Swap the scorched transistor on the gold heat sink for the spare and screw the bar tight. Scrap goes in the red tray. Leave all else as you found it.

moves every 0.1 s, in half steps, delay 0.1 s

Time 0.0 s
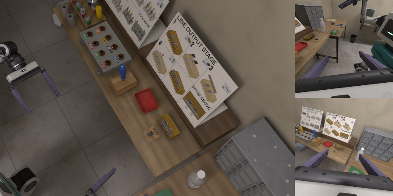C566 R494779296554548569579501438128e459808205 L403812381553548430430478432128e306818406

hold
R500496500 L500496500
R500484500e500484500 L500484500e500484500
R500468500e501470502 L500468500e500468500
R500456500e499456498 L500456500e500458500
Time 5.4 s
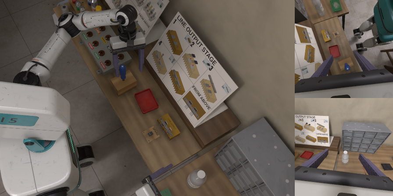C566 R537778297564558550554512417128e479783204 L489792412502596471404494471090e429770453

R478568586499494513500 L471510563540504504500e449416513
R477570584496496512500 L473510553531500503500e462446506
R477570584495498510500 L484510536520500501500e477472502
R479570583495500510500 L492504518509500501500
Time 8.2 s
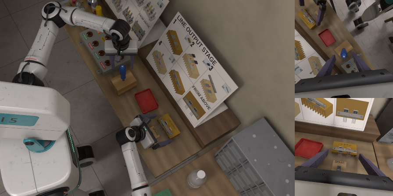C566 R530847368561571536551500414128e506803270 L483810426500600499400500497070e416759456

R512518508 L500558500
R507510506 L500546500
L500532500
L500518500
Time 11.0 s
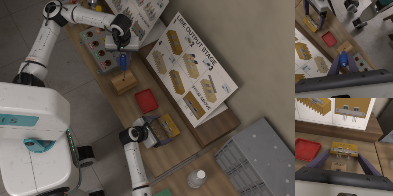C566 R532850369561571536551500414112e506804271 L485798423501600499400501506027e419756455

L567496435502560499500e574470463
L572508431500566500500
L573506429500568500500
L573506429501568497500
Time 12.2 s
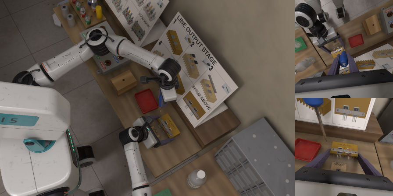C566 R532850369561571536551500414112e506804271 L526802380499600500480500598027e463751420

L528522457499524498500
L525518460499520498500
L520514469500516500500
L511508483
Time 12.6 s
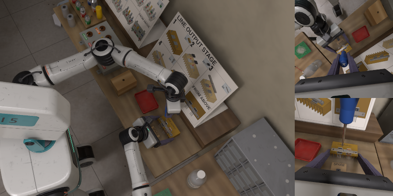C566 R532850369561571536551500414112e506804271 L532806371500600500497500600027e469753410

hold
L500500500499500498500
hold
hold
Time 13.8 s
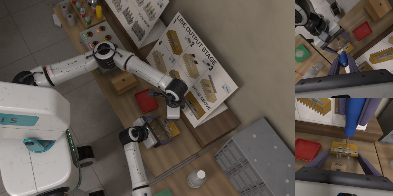C566 R532850369561571536551500414112e506804271 L533813369500600501502499600027e470756409

L500504500499460503500
L500504500498434501500
L500504500500412500500
L500504500500396500500
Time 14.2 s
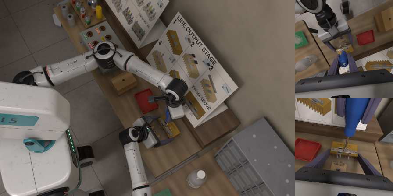C566 R532850369561571536551500414112e506804271 L533813369500600500465500594027e470756409

L500504500500390500500
L498504501498388501500
L498504501498388501500e499492503
L499504498500390500500
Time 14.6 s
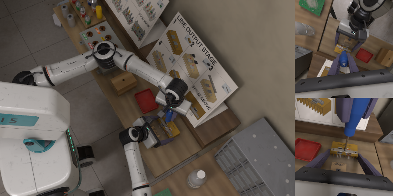C566 R532850369561571536551500414112e506804271 L533813370500600500407500537027e470756409

L499504498500390500500
L499504498498390501500
L500504500498388501500
L499504498498388501500
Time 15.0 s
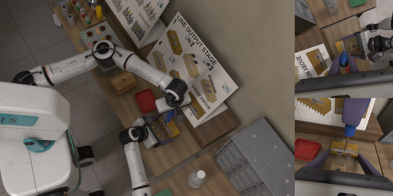C566 R532850369561571536551500414112e506804271 L533813369500600500410500456027e470754409

L499504498500388500500
L499504498500390500500
L499504498498390501500
L499504498498388501500
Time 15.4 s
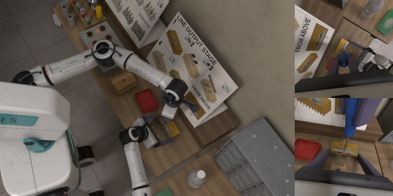C566 R532850369561571536551500414112e506804271 L533813369500600500473500404027e469753409

L499504498500388500500
L499504498500390500500
L501504497500390500500
L502504499498388501500
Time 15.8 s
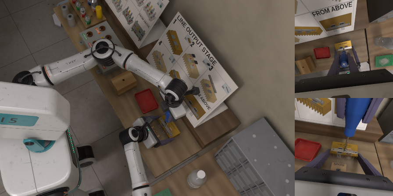C566 R532850369561571536551500414112e506804271 L533813369500600500553500415027e469752409

L502504499498388501500e497490499
L500504500499390498500
L499504498500390500500
L502502499500398500500
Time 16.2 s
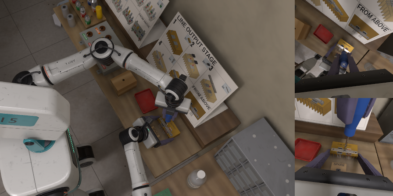C566 R532850369561571536551500414112e506804271 L533813369501600500599499483027e469749409

L502496499500442500500
L500488500500498500500
L500488500500556500500
L500494500500598500500
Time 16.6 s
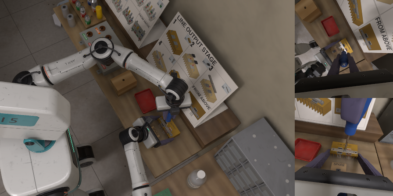C566 R532850369561571536551500414112e506804271 L533811369500600500600500509027e469748408

L499500498500614500500
L500500500499616498500
L498500501500616500500
L498500501500616500500
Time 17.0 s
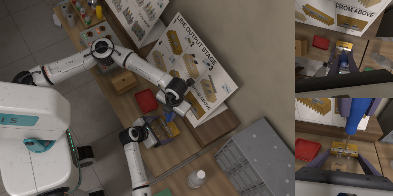C566 R532850369561571536551500414112e506804271 L533811369500600500572499430027e469750409

L500500500500616500500
L500500500500618500500
L500500500500618500500
L500500500500616500500
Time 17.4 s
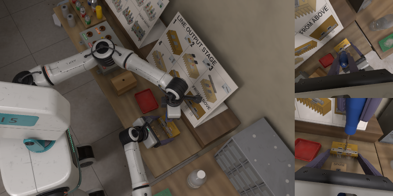C566 R532850369561571536551500414112e506804271 L533811369500600500490500400027e469752409

L500500500500616500500
L501498502500618500500
L501498502500618500500
L500500500500618500500
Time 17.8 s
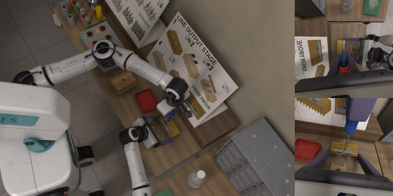C566 R532850369561571536551500414112e506804271 L533811369500600500416500445027e470753409

L500502500500618500500
L500500500500616500500
L500500500500616500500
L500500500500618500500
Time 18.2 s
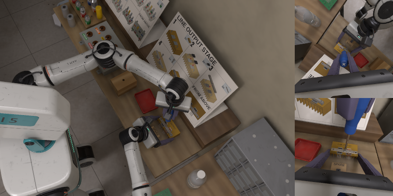C566 R532850369561571536551500414112e506804271 L533811369500600500405500531027e470754409

L500500500500618500500
L502500499500614500500
L502500499500594500500
L500500500502570499500
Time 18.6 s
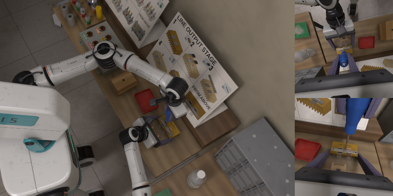C566 R532850369561571536551500414112e506804271 L533811369500600500462500593027e470755409

L500500500502538499500
hold
L500500500500502500500
hold
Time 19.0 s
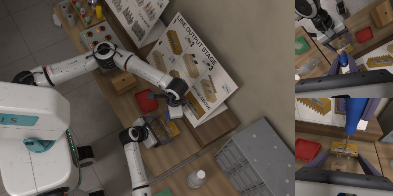C566 R532850369561571536551500414112e506804271 L533812369500600500485500599027e470756409

hold
L500508500
L500514500500494500500
L500510500500466500500
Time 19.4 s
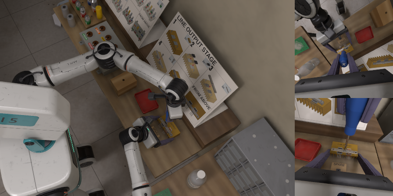C566 R532850369561571536551500414112e506804271 L533813369500600500485500599027e470756409

L500504500500432500500
L500504500500404500500
L500504500498388501500
L500504500498384501500e500494500
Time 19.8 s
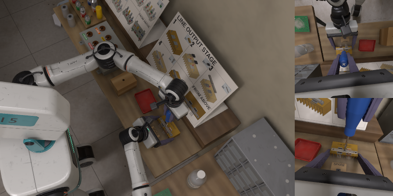C566 R532850369561571536551500414112e506804271 L533813369500600501434500576027e470756409

L498504501500382500500
L497504499500382500500
L499504498498382501500
L500504500498380501500
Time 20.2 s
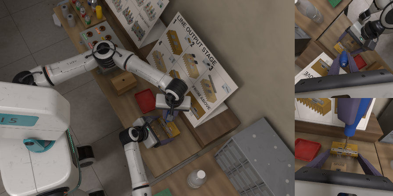C566 R532850369561571536551500414112e506804271 L533813369500600500400500497027e470755409

L499504498498380501500
L499504498500382500500
L499504498500382500500
L499504498498382501500
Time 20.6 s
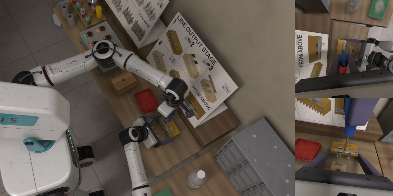C566 R532850369561571536551500414112e506804271 L533813369500600500440500420027e470754409

L499504498498382501500
L499504498500380500500e497486499
L499504498500380500500
L502504499500382500500
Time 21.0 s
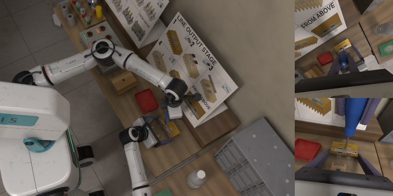C566 R532850369561571536551500414112e506804271 L533813369500600500526500403027e469752409

L502504499498382501500
L500504500500382500500
L499504498500382500500
L502504499500382500500
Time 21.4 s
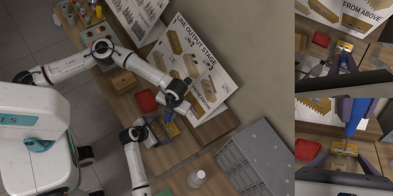C566 R532850369561571536551500414112e506804271 L533813369500600500591500460027e469750409

L502502499500390500500
L500496500500438500500
L500488500500498500500
L500488500500556500500
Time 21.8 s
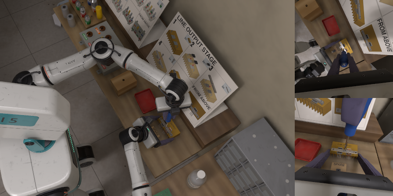C566 R532850369561571536551500414112e506804271 L533812369500600500598500518027e469749408

L499494498500598500500
L500500500500614500500
L500500500500616500500
L498500501500616500500
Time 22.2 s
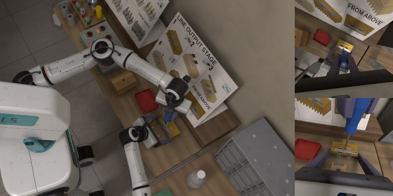C566 R532850369561571536551500414112e506804271 L533811369500600500585500448027e469749408

L498500501499616498500
L500500500499618498500
L501500502500618500500
L501500502501616502500
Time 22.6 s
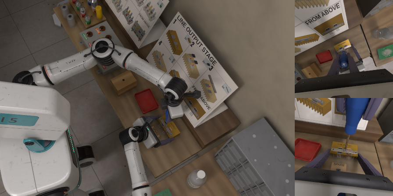C566 R532850369561571536551500414112e506804271 L533811369501600500513500401027e469751409

L500500500500616500500
L500500500500618500500
L500500500500618500500
L500500500500616500500
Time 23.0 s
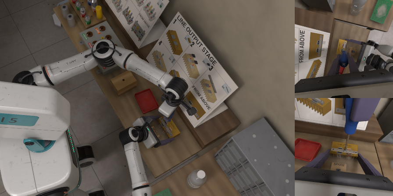C566 R532850369561571536551500414112e506804271 L533811369500600500431500428027e469753409

L500500500500616500500
L500498500500618500500
L500500500500618500500
L500500500500618500500
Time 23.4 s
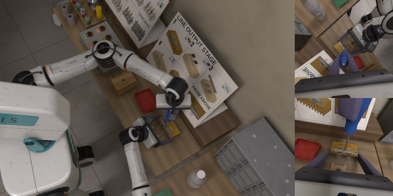C566 R532850369561571536551500414112e506804271 L533811369500600500400500509027e470754409

L502500499500618500500
L502500499500616500500
L500500500502612499500
L500500500502594499500
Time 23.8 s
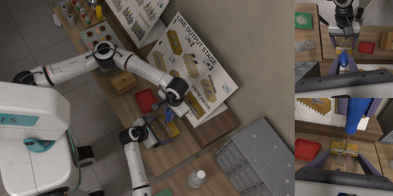C566 R532850369561571536551500414112e506804271 L533811369500600500444500583027e470755409

L500502500500570500500
L500508500500540500500
L500512500500508500500
L500508500500466500500
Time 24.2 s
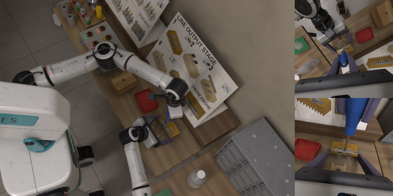C566 R532850369561571536551500414112e506804271 L533812369500600500485500599027e470756409

L500504500500432500500
L500504500500406500500
L500504500500388500500
L498504501498382501500
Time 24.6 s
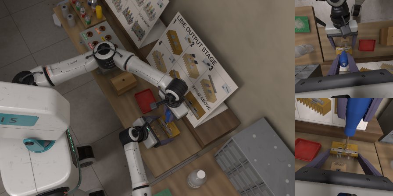C566 R532850369561571536551500414112e506804271 L533813369500600501435500576027e470756409

L498504501498380501500
L500504500498380501500e500494500
L499504498499380503500
L499504498500380500500
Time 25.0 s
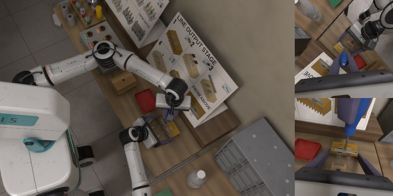C566 R532850369561571536551500414112e506804271 L533813370500600500400500496027e470755409

L497504499500382500500
L499504498498382501500
L499504498498380501500
L499504498498380501500
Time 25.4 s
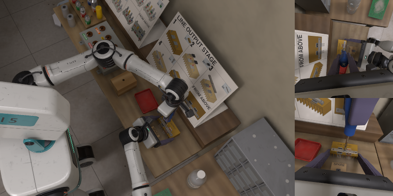C566 R532850369561571536551500414112e506804271 L533813369500600500440500420027e470754409

L499504498498382501500
L499504498498382501500
L499504498500380500500
L501504497500380500500e496488500
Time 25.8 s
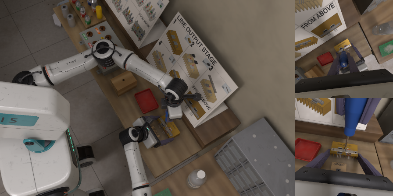C566 R532850369561571536551500414112e506804271 L533813369500600500525500403027e469753409

L502504499498380501500
L502504499498380501500
L501504497500382500500
L501504497500382500500
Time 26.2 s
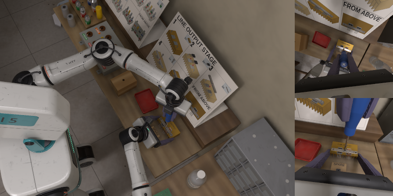C566 R532850369561571536551500414112e506804271 L533813369500600500592500460027e469751409

L500504500500388500500
L500504500500430500500
L500504500500476500500
hold
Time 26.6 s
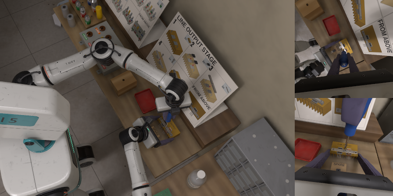C566 R532850369561571536551500414112e506804271 L533813369500600500598500522027e469749408

hold
L500496500500506500500
L500488500500522500500
L500488500500560500500
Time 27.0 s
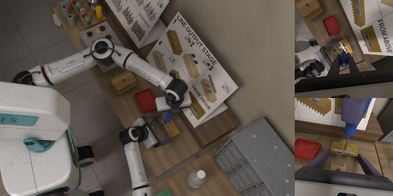C566 R532850369561571536551500414112e506804271 L533812369500600500598500518027e469749408

L500496500500596500500
L499500498500614500500
L500500500500618500500
L500500500499616498500
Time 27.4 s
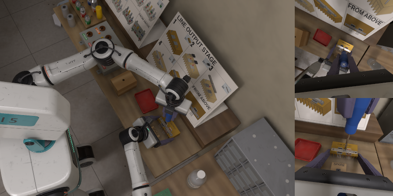C566 R532850369561571536551500414112e506804271 L533811369500600500585500448027e469750408

L500500500499616498500
L498500501500618500500
L498498501500618500500
L500500500500616500500
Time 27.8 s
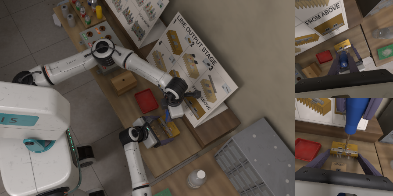C566 R532850369561571536551500414112e506804271 L533811369500600500513500401027e469752409

L501500502500616500500
L501500502500618500500
L500500500500618500500
L500500500500616500500
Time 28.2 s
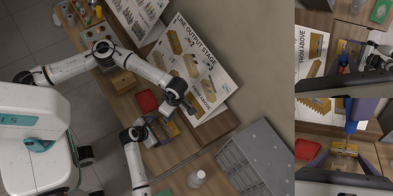C566 R532850369561571536551500414112e506804271 L533811369500600499430500428027e469753409

L500500500500616500500
L500500500500618500500
L500500500500618500500
L502500499500618500500
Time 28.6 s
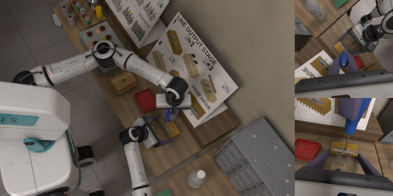C566 R532850369561571536551500414112e506804271 L533811369500600500400500509027e470754409

L502500499500618500500
L500500500502616499500
L500500500502612499500
L500500500500594500500
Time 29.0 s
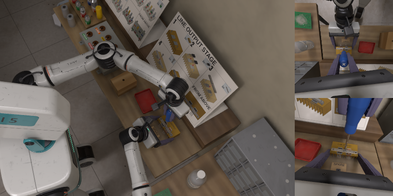C566 R532850369561571536551500414112e506804271 L533811369500600500445500583027e470755409

L500502500500570500500
L500506500500540500500
L500510500500508500500
L500508500500466500500
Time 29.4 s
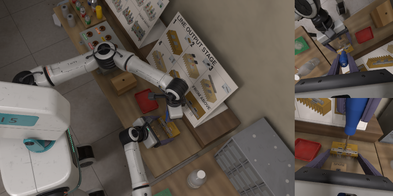C566 R532850369561571536551500414112e506804271 L533812369500600500485500599027e470756409

L500504500500430500500
L500504500500406500500
L500504500500390500500
L500504500500382500500
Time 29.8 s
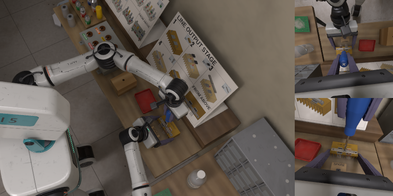C566 R532850369561571536551500414112e506804271 L533813369500600500435500576027e470756409

L500504500500380500500
L498504501500380500500e497492503
L498504501498382501500
L498504501498382501500
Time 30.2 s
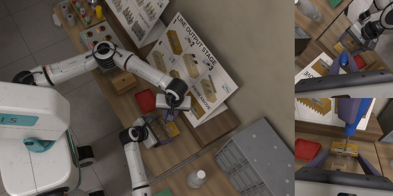C566 R532850369561571536551500414112e506804271 L533813369500600500400500496027e470755409

L499504498500380500500
L499504498500380500500
L499504498498382501500
L500504500498382501500
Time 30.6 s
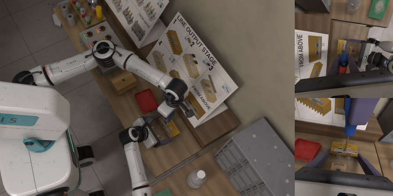C566 R532850369561571536551500414112e506804271 L533812369500600500441500419027e470754409

L499504498498382501500
L499504498498382501500
L499504498500382500500
L501504497498380501500
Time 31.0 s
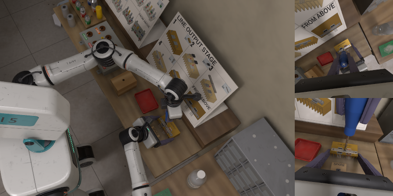C566 R532850369561571536551500414112e506804271 L533812369500600500526500403027e469753409

L502504499498380501500
L502504499498382501500
L501504497500382500500e497488497
L501504497500382500500
